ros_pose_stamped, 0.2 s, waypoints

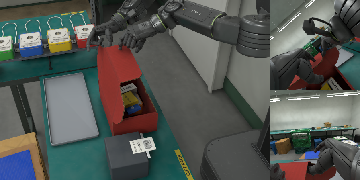R 731 -111 213, 40 65 -65, 91 -35 21, 32, tips 12 8 105, 13 68 105, 5 37 62, -8 33 55, -18 33 50. L 631 -66 228, 35 -9 -93, -94 0 -35, 30, tips 13 -11 105, 12 -71 105, 5 -37 62, -8 -34 55, -18 -33 50. Base. Camera 878 851 852, -21 -73 -65, -96 29 -1
right_pose: {position: {x: 0.7309, y: -0.1107, z: 0.2131}, orientation: {x: -0.723, y: -0.550, z: -0.390, w: 0.153}}
right_gripper: {position: 0.0320}
right_thumb: {thumb_x: 0.0123, thumb_y: 0.0078, thumb_z: 0.1045}
right_index: {index_x: 0.0126, index_y: 0.0681, index_z: 0.1054}
right_middle: {middle_x: 0.0050, middle_y: 0.0368, middle_z: 0.0620}
right_ring: {ring_x: -0.0084, ring_y: 0.0335, ring_z: 0.0551}
right_little: {little_x: -0.0183, little_y: 0.0328, little_z: 0.0498}
left_pose: {position: {x: 0.6308, y: -0.0658, z: 0.2284}, orientation: {x: -0.689, y: 0.701, z: -0.158, w: 0.096}}
left_gripper: {position: 0.0303}
left_thumb: {thumb_x: 0.0128, thumb_y: -0.0107, thumb_z: 0.1046}
left_index: {index_x: 0.0122, index_y: -0.0706, index_z: 0.1053}
left_middle: {middle_x: 0.0053, middle_y: -0.0366, middle_z: 0.0625}
left_ring: {ring_x: -0.0085, ring_y: -0.0336, ring_z: 0.0551}
left_little: {little_x: -0.0179, little_y: -0.0328, little_z: 0.0505}
base: {forward: 0.0000, left: 0.0000, turn_left: 0.000}

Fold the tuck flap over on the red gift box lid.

right_pose: {position: {x: 0.7315, y: -0.1107, z: 0.2128}, orientation: {x: -0.723, y: -0.550, z: -0.390, w: 0.153}}
right_gripper: {position: 0.0159}
right_thumb: {thumb_x: 0.0138, thumb_y: 0.0154, thumb_z: 0.1040}
right_index: {index_x: 0.0126, index_y: 0.0683, index_z: 0.1054}
right_middle: {middle_x: 0.0050, middle_y: 0.0368, middle_z: 0.0619}
right_ring: {ring_x: -0.0085, ring_y: 0.0335, ring_z: 0.0558}
right_little: {little_x: -0.0181, little_y: 0.0328, little_z: 0.0498}
left_pose: {position: {x: 0.6201, y: -0.0658, z: 0.2163}, orientation: {x: -0.689, y: 0.702, z: -0.154, w: 0.092}}
left_gripper: {position: 0.0260}
left_thumb: {thumb_x: 0.0128, thumb_y: -0.0115, thumb_z: 0.1046}
left_index: {index_x: 0.0132, index_y: -0.0620, index_z: 0.1053}
left_middle: {middle_x: 0.0058, middle_y: -0.0364, middle_z: 0.0632}
left_ring: {ring_x: -0.0085, ring_y: -0.0336, ring_z: 0.0549}
left_little: {little_x: -0.0175, little_y: -0.0335, little_z: 0.0502}
base: {forward: -0.0001, left: 0.0000, turn_left: 0.000}
